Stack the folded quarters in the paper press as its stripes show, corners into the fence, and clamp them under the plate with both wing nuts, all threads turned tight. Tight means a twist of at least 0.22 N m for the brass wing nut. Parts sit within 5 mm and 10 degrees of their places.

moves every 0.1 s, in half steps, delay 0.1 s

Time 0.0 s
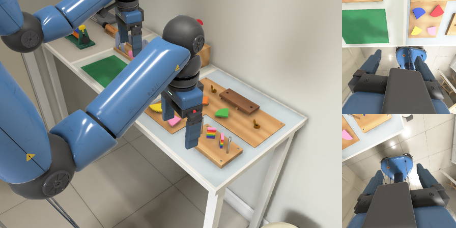C540 R506623383500600500549500413094e453588328 L468623480500600500549500413094e410585429

hold
B501501502
B505503507
B511507514
B516511521
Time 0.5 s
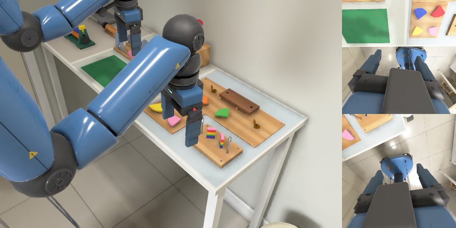C540 R506622385500600500550500413094e454588330 L467622482500600500550500413094e410585430

B521514527
B525517532
B528519536
B530521540
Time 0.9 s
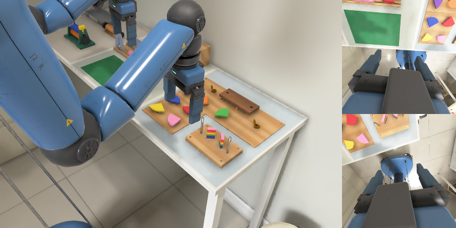C540 R508623410500600500559500419094e462588349 L459623502500600500559500419094e407585444

B531523543
B532523544
B533523544
B533523544
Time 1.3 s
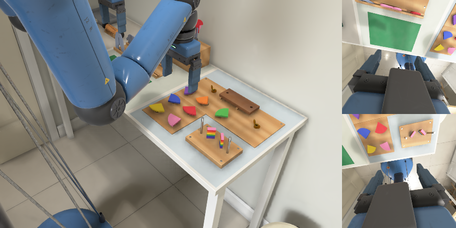C540 R506623441500600500569500428094e469588374 L445623525500600500569500428094e402585461

R500500500 L500500500 B531522542
B529520539
B526518535
B522516531
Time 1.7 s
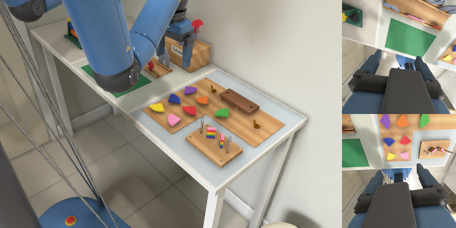C540 R502623466500600500577500436094e471588393 L432623543500600500577500436094e397585473

B518513525
B513509518
B508505511
B504502505
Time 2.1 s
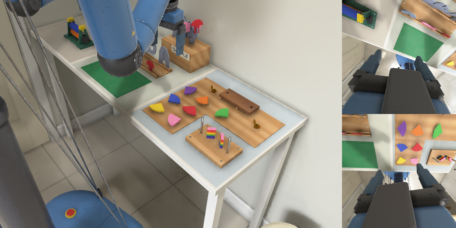C540 R497623482500600500581500442094e472588409 L421623554500600500581500442094e391585482

hold
hold
hold
hold
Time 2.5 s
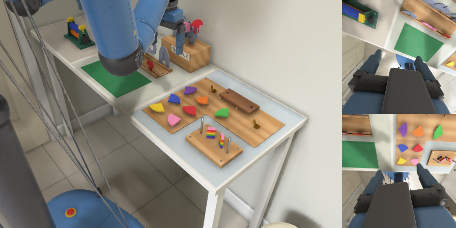C540 R497623481500600500581500442094e472588409 L422622553500600500581500442094e391585482

hold
hold
hold
hold
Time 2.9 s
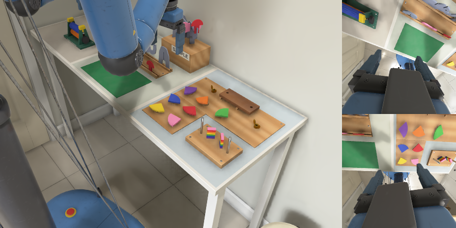C540 R497623482500600500581500442094e472588410 L421623553500600500581500442094e391585483

hold
R500502498 L500502498
R500514500e500514500 L500514500e500514500
R500530500e500532500 L500530500e500532500
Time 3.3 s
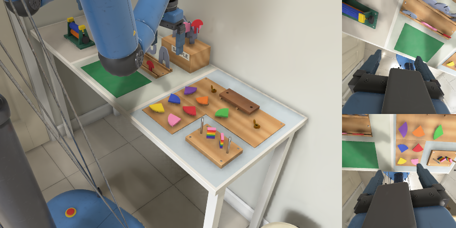C540 R497623481500600500581500442094e472588409 L422623553500600500581500442094e391585482

R500542500e500542500 L500542500e500542500
R500550502e500542498 L500552502e500542498
R500548500e500540498 L500548500e500540498
R500540500e500540500 L500538498e500540500
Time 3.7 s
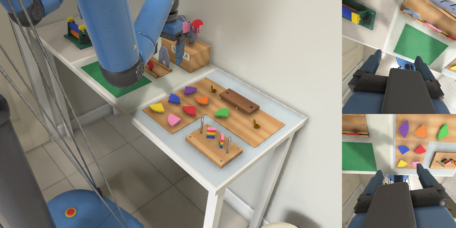C540 R497635482500600500581500442094e472599409 L422635553500600500581500442094e391595482

R500538500e500540500 L500538498e500540500
R500538500e500540500 L500538500e500540500
R500536500e500540500 L498538500e500540500
R500528500e500540502 L500528500e500540502
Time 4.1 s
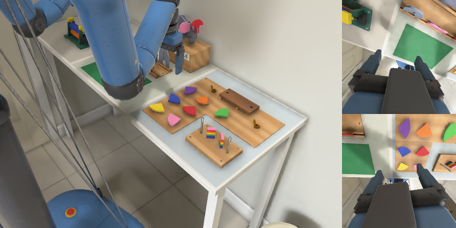C540 R497643482500600500581500442094e472608409 L421643553500600500581500442094e391604482

R500514500e500526504 L500514500e502526504
hold
hold
hold
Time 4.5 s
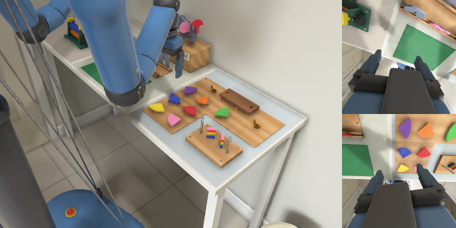C540 R497645482500600500581500442094e472611410 L422645553500600500581500442094e391607483

hold
R510510505500504500464
R525524515500510500500
R546544530500518500500
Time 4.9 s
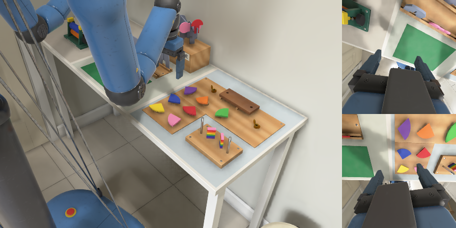C540 R499647482500600500580500440093e473611410 L421645553500600500581500442094e391607483

R564562543500526500500
R572568546500530500500
R570566545500528500500
R554550533502522500500
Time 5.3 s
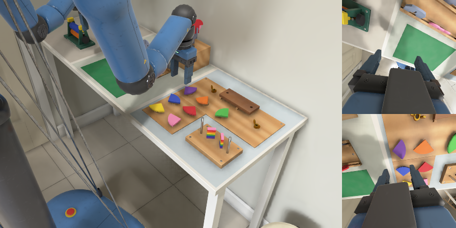C540 R512660492499600499567500426058e478608418 L421645553500600500581500442094e391607482

R533530520502514498500
R516512509
hold
hold
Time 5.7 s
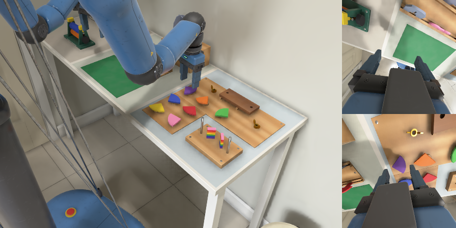C540 R519666496500600500560500420058e483605424 L422645553500600500581500442094e391607483

hold
R500520502500502500500
R500538502
R500538502
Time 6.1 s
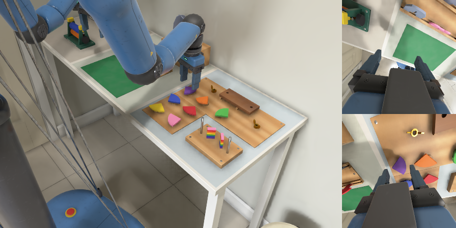C540 R519669496500600500559500419058e483605425 L421645553500600500581500442094e391607483

R500530500502500500485
R500518500
R498506498
hold
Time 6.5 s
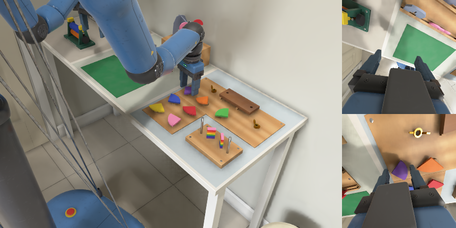C540 R519675496500600500559500419058e483604425 L421645553500600500581500442094e391607483

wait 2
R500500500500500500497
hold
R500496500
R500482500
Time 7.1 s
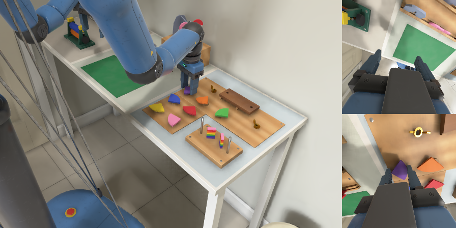C540 R519675496500600500559500419044e483605425 L421645553500600500581500442094e391607483

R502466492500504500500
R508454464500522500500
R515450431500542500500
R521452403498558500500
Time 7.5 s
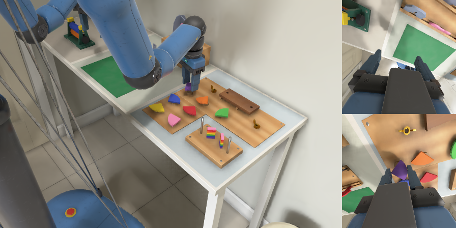C540 R521665488500600501545501411045e481608418 L421645553500600500581500442094e391607483

R524456389498568500500
R524460385500570500500
R524464385498570502500
R524472383498572502500
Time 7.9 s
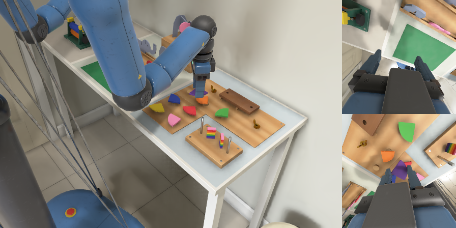C540 R526656464500600501495501400044e476612403 L421645553500600500581500442094e391607483

R524482381498572500500
R526492379498570500500
R526500379498570500500
R522512389498564500500
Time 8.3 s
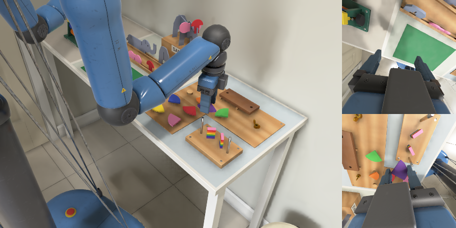C540 R531653441500600501450501413044e470613394 L421645553500600500581500442094e391607483

R519522407498554500500
R513532443498534500500
R505536480
R500524496498502498500
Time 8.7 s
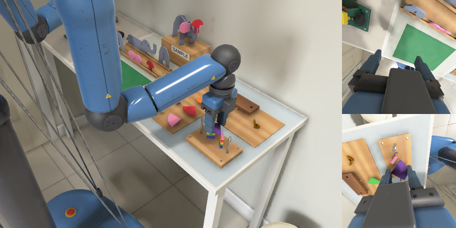C540 R535660425499600501425500434044e464613390 L421645553500600500581500442094e391607483

hold
hold
hold
R504514500
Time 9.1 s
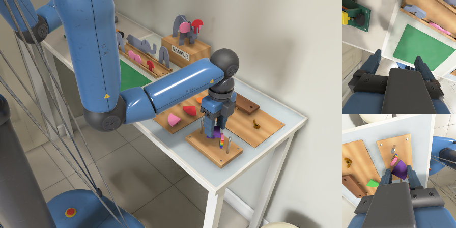C540 R534661425500600500425500434044e463613389 L421645553500600500581500442094e391607483

R506530500
R504546500
R502552500
R500540500
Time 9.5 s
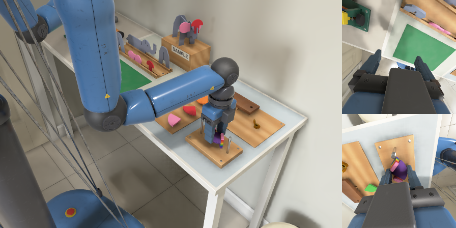C540 R535669425500600500425500434044e464613390 L421645553500600500581500442094e391607483

R502524502500500500512
hold
hold
hold
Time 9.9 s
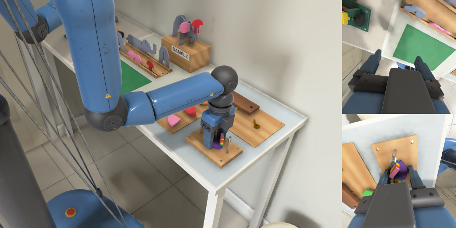C540 R536673425500600500425500434056e464613390 L421645553500600500581500442094e391607483

R500498500
R500484500
R500462500
R498432500
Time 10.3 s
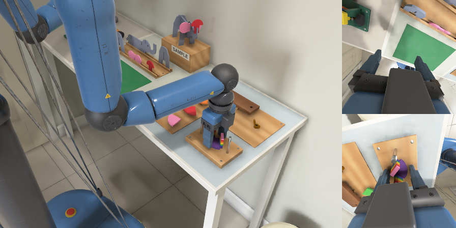C540 R536671425500600500425500434056e464613390 L421645553500600500581500442094e391607483

R494410506500502500503
R478426539500504500500
R458456576500506500500
R447482597500508502500
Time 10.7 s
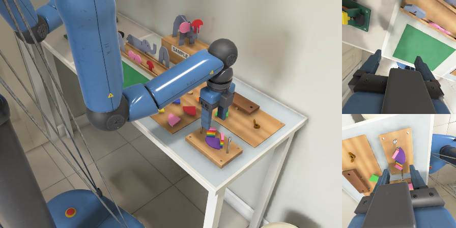C540 R531654433501600500423501437059e465613390 L421645553500600500581500442094e391607483

R443496603500508502500
R441506603500508502500
R441516603500510500500
R443532601502510500500
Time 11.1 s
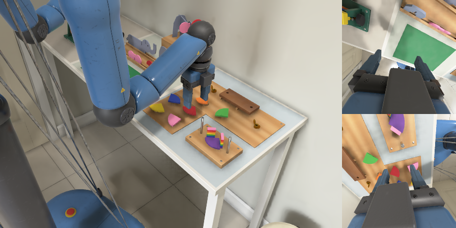C540 R520654453500600499419500441059e468613393 L421645553500600500581500442094e391607483

R445544597502508502500
R448548591500508502500
R452548584502508500500
R465540562502506500500
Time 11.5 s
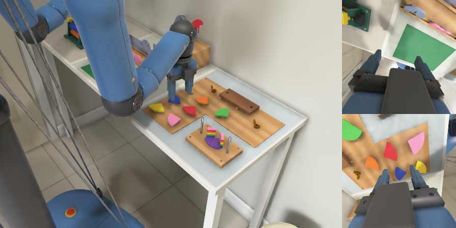C540 R507665476500600499415500447059e472612404 L421645553500600500581500442094e391607483

R480528535
R491514514
hold
hold
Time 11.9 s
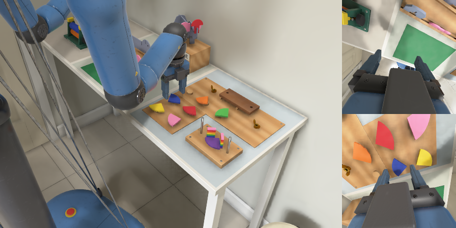C540 R504669480500600500414500448059e473611407 L421645553500600500581500442094e391607483

R500500500
R500502500
R498512500500502500500
R498524500
